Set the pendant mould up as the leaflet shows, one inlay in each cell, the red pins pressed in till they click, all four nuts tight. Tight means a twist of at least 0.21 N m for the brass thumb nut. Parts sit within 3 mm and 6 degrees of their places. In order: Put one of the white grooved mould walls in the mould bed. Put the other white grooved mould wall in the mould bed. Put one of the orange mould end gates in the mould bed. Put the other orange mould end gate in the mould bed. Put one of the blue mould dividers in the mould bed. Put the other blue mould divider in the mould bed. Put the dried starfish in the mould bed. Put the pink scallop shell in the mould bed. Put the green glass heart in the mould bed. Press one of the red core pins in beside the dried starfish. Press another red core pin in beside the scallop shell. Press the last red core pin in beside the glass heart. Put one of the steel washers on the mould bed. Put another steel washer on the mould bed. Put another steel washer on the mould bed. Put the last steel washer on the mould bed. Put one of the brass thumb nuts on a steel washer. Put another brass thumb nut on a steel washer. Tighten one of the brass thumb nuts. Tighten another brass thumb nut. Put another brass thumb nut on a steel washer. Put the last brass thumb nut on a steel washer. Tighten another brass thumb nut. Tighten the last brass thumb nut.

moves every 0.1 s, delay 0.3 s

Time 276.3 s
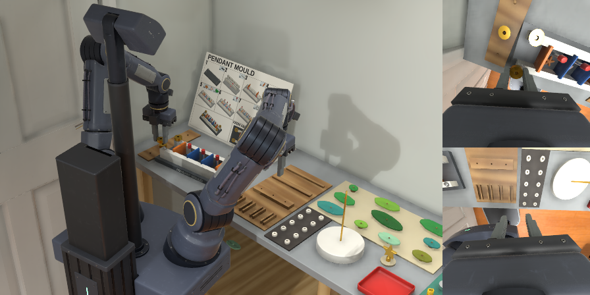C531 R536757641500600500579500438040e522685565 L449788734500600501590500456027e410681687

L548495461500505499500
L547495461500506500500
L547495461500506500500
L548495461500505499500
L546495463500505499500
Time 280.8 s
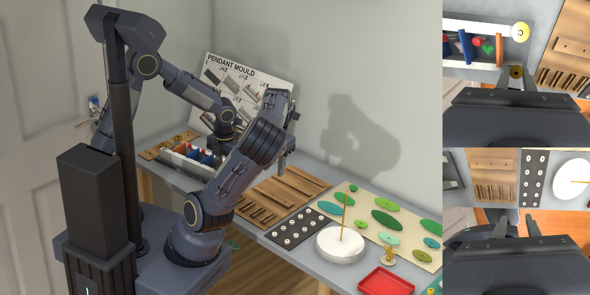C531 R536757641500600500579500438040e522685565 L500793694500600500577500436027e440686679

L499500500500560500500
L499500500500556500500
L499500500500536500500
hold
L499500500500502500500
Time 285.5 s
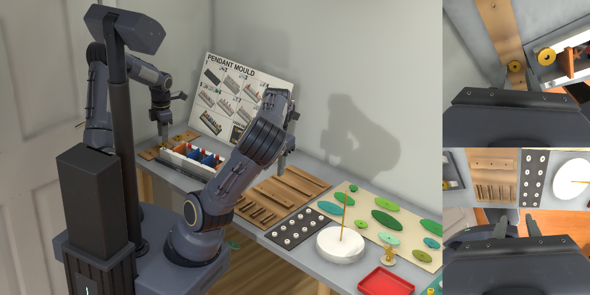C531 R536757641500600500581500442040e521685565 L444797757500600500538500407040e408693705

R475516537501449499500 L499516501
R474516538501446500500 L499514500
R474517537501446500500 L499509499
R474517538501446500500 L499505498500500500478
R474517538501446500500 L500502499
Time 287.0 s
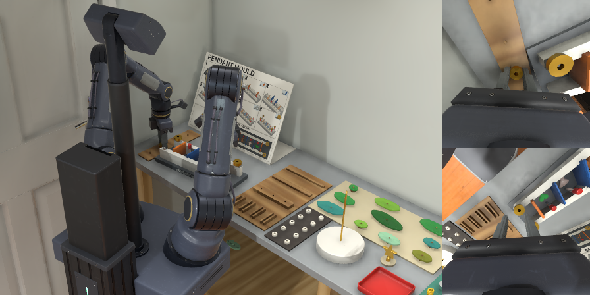C531 R500782694500600499466501594035e500680628 L443806758500600500538500407027e410696709

R500499499500500500500
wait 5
R501500498
hold
hold
hold
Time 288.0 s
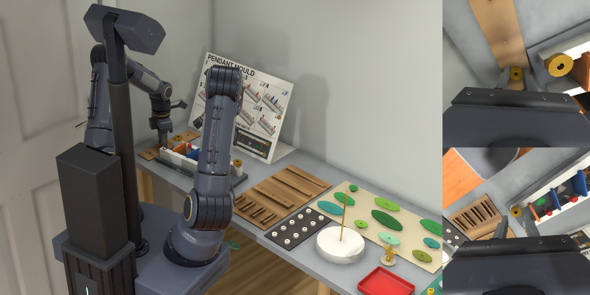C531 R500782695500600500462500593035e500680629 L443806758500600500538500407027e410696709

R500501499 L500493499
R500504499 L500486498500499500500
R500509499 L500477498500496500500
R500513499 L500472497500492500500
R500515498e497504509 L501473496500481500500
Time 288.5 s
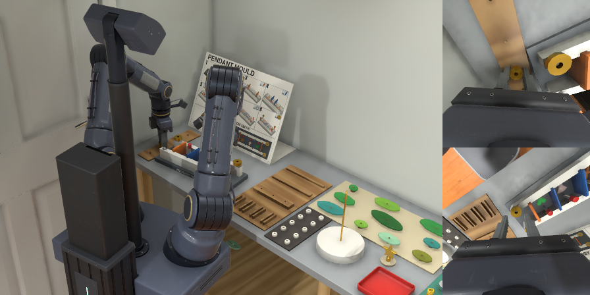C531 R500783694500600500462500593035e500680629 L443804758500600500538500408027e410695708

R500515498e496504509 L501480493500469500500
R501513498 L501488491500457500500
R501511499 L501492489500450500500
R500508499 L502494489500447500500e514492487
R500505499500500500483 L502495489500446500500
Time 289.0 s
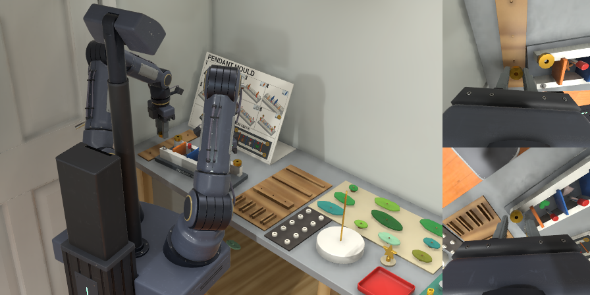C531 R500790694500600500463500593035e499682633 L443793756500600500575500433027e409689701

L502495488500445500500
L501494488500445500500
L501494488500444500500
L502494489500445500500
L502495489500446500500
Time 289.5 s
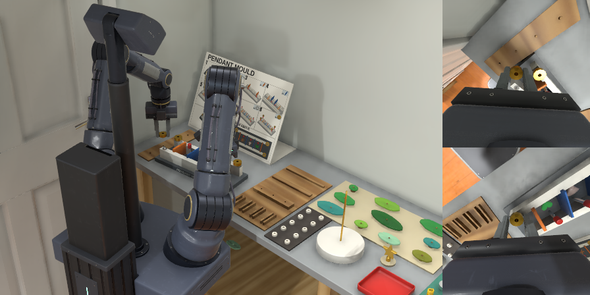C531 R500793694500600500463500593027e499683635 L444790750500600500596500526027e416685693

L502495489500446500500
L501494488500445501500
L501494488500445501500
L502495489500446500500
L502495488500445500500
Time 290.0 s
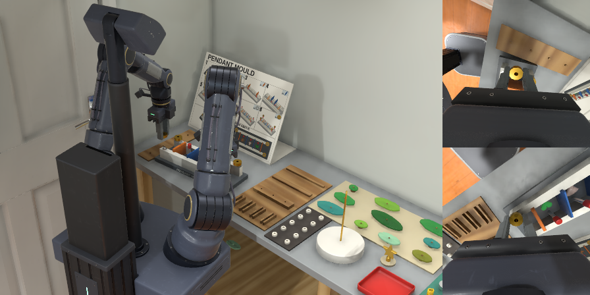C531 R500793694500600500463500593027e499683635 L445788745500600500528500596027e422682686

L501495488500444500500
L501494489501445500500
L501495489500446501500e524502481
L502495489500451501500e537508478
L502496492500463500500e539511480
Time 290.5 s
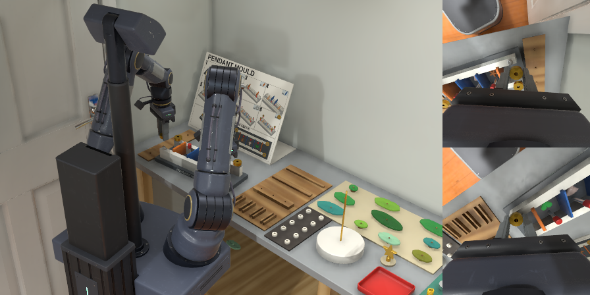C531 R500793694500600500463500593027e499683635 L446785739500600500433500575027e430681677

L501497494501477500500e529510486
L499499497500489500500e515506494
hold
L500499499
L500499499500500500500
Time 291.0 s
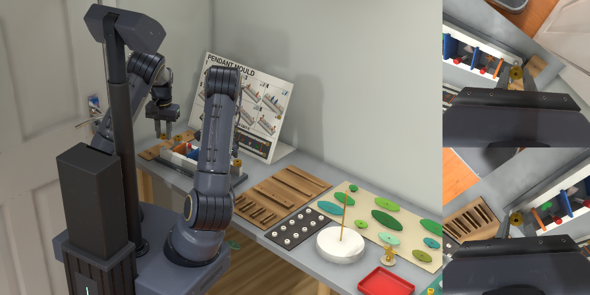C531 R500793694500600500463500593027e499683635 L447784736500600500403500525027e445685668

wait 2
L500500499e507504499
L500502498e511506499
L501504498e511506499
L501504499e509506500
L500504499e509506501
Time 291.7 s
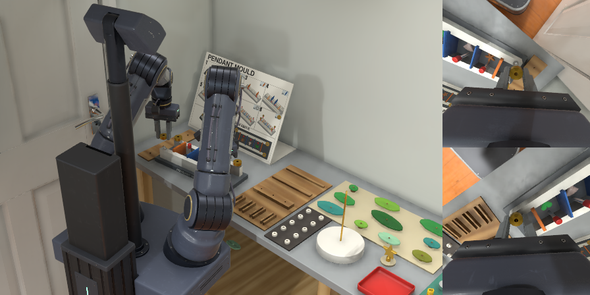C531 R500793694500600500463500593027e499683635 L447784736500600500403500525027e448686668

L499504499e510506501
L499505499e509506501
L499505499e506505502
L500505499
L500505499
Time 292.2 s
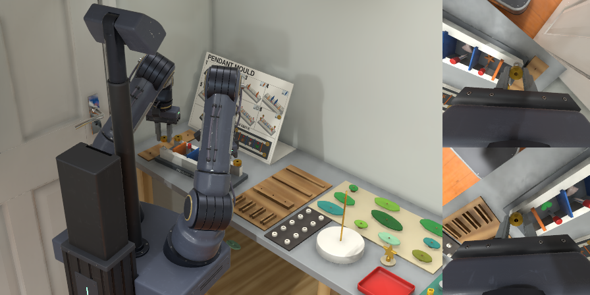C531 R500793694500600500463500593027e499683635 L447787736500600500403500525027e452689668

L500504499
L499504499
L500504499
L500504499
L500504499
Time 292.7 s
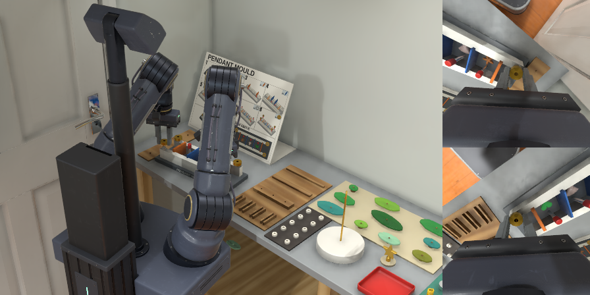C531 R500793694500600500463500593027e499683635 L447790736500600500403500525027e453690669

L500504499
L500504499
L500502499
hold
hold
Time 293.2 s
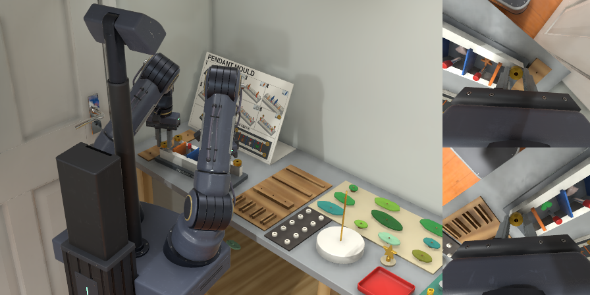C531 R500793694500600500463500593027e499683635 L447793736500600500403500525027e454691671

R500499498500520500500 L500500499500524500500
R500499498500540500500 L500500499500548500500
R499499498500548500500e480500502 L500500499500558500500
R499499499500549500500 L500500499500558499500
R499499499500550500500 L500500499500560499500
R500499499500550500500 L500500499500560500500
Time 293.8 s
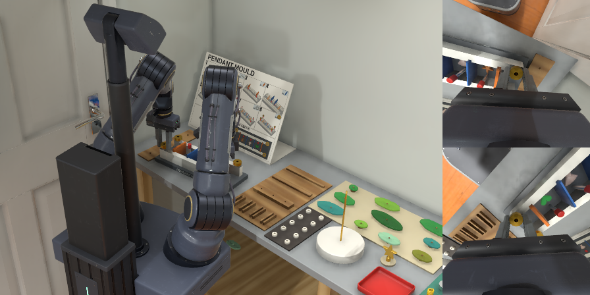C531 R500793694500600500507500600027e494683635 L447793736499600500430500571027e447687673

R500499499500550500500e477502504 L500500499499559500500
R500499499500549500500 L500500499499558500500
R500499500500548500500 L500500499499558500500
R500499500500549500500 L500500499499560500500
R500499500500548500500e476507505 L500500499499558500500
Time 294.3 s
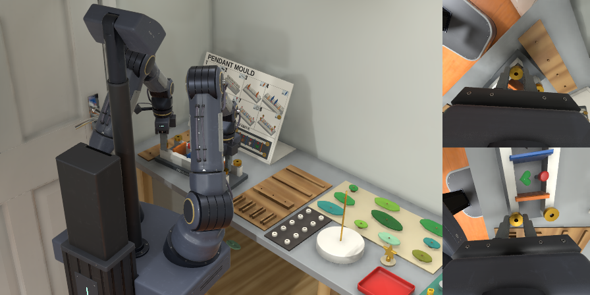C531 R500793694500600500578500563027e483683637 L447793736499600500520500598027e432682679

R500499500500549500500 L500500499499558500500
R501499500500549500500 L500500499499559500500
R501499500500549500500 L500500499499559500500
R501499500500549499500e476512506 L500500499499559500500
R501499500500549500500 L500500499500559500500
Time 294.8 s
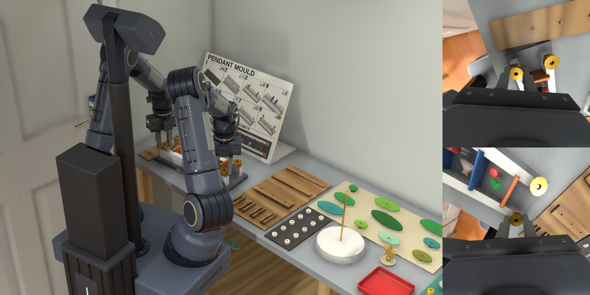C531 R500793694500600500598500478027e471687639 L447793736500600501596500528027e420681685

R501499500500549500500 L500500499500559500500
R501499499500549499500e476515508 L500500499500558500500
R502499499500549499500 L500500499500558500500
R502499499500548500500 L500500499500558500500
R502499499500549500500e480518507 L500500499500559500500
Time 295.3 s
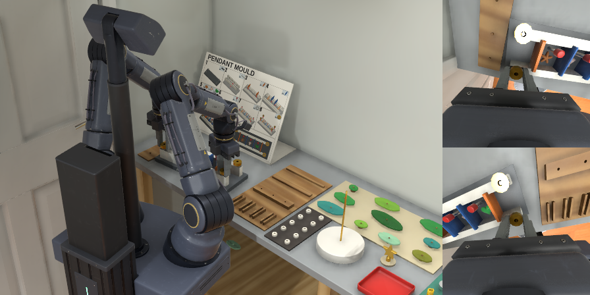C531 R500793694500600500543500410027e459693641 L447793736500600500569500428027e412682689

R502499499499549499500 L500500499500558500500
R502499499499549499500 L500500499500559500500
R502499498500549500500 L500500499500559500500
R502499498500549500500e484519507 L500500499500559500500e494503506
R501499498499549500500 L500500499500558500500
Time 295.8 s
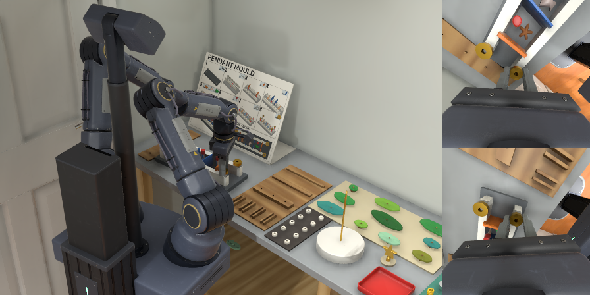C531 R500793694500600500456500410027e449701645 L447793736500600500470500405027e405684693

R501499498499549499500 L500500499500558500500
R501499498499549500500 L500500499500559500500
R501499498500549500500e489519506 L500500499500559500500
R501499498500545500510 L500501499500554500510
R501499498499529500507 L500501499500535500507
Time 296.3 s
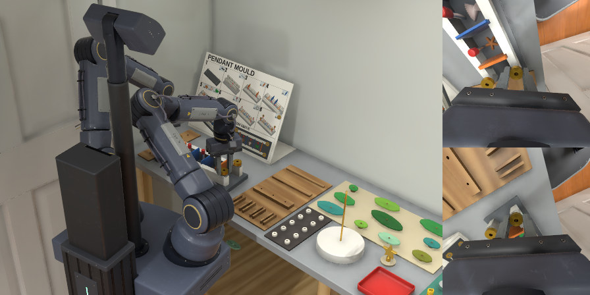C531 R500793695500600500402500479027e442710648 L447793736500600500402500483027e401686696

R500499498499511500500 L500501499500514500500
hold
hold
hold
R501500498501496500500 L501498498500495500500
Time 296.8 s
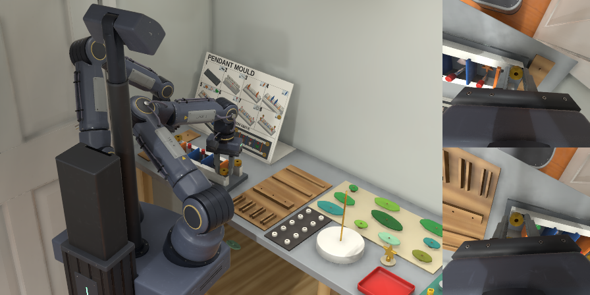C531 R500793694500600500405500531034e440715649 L447794736500600500411500545035e398687697

R501500498501477500500 L501498498500476500500
R500500499500456500500e508487497 L501499499500456500500
R500499499500445500500 L501499499501446500500
R500499499500442500500 L500499499500442501500
R500499498500442500500e514481494 L500499499500442500500
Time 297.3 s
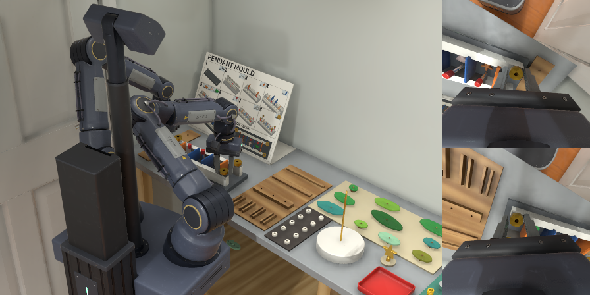C531 R500793694500600500400500509034e441712648 L447794736500600499403500523034e400687696

R500499499500443500500 L501499499500442500500
R500499499500443500500 L500499499500442500500
R501499499501444500500e519482494 L500499499500444501500
R501499499501444500500 L500499499500444501500
R500500499500443500500 L501499499501443500500
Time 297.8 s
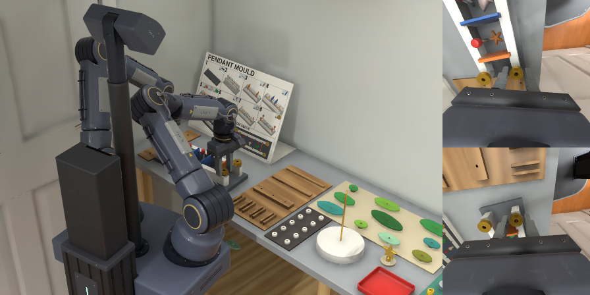C531 R500793694500600499443500418034e450701645 L447794736500600500432500427034e404685694

R500500499500444500500e523484495 L500499499501444500500e514496493
R500499499500442500500 L500500499500443500500
R501499498500443500500 L500499499500443500500
R500499499500443500500e525487495 L500499499500443500500
R500499499500444500500 L500499498500444500500
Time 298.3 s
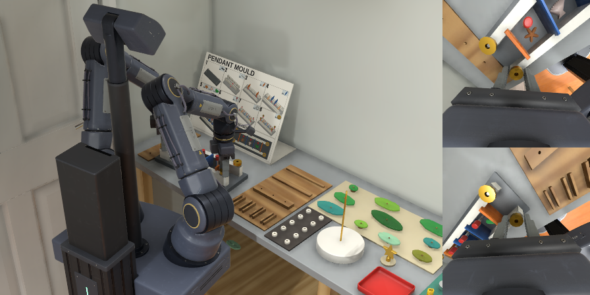C531 R500793694500600500542500409034e461692641 L447794736500600500528500404034e411683690

R500499499500444500500 L500499499500444500500
R500499499500443500500e525492495 L500499499500443500500
R500500498500444500500 L500499499500444500500
R500500498500444500500 L500499498500444500500
R500499499500444500500e525495497 L500499498500443500500
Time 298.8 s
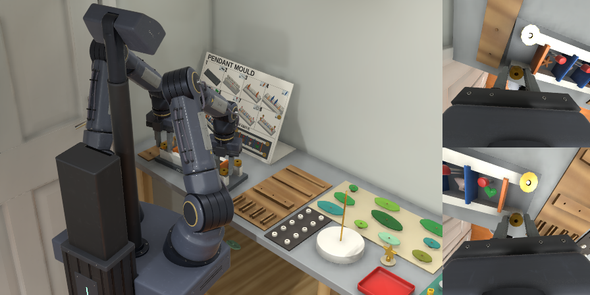C531 R500793694500600500600500492034e475686638 L447794736500600500597500477034e418682686

R500499499500443500500 L500500499500443500500
R500499499500443500500 L500500499500444501500e525502490
R500499499500444500500 L500499499500443501500
R500499499500445500500e521499498 L500499499501444500500
R500500499500444501500 L500499499501444500500
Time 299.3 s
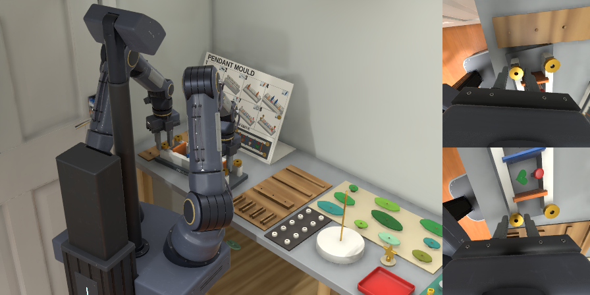C531 R500793694500600500557500582034e489683636 L447794736500600500568500573034e428682682

R500500499500444501500e520501498 L500499499500444500500
R500499499501443500500 L500499499500443500500
R499499499501444500500 L499500499501444500500
R500499499500444500500 L499500499500444500500
R500500499500448500488e517503500 L500500499500448500488
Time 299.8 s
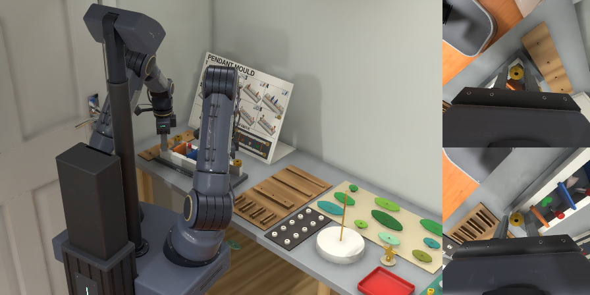C531 R500793694500600500457500591034e500683635 L447794736500600500470500595034e441685676

R500500499500467500500 L500499499500468500500
L500499499500488500500
R499499499
hold
hold
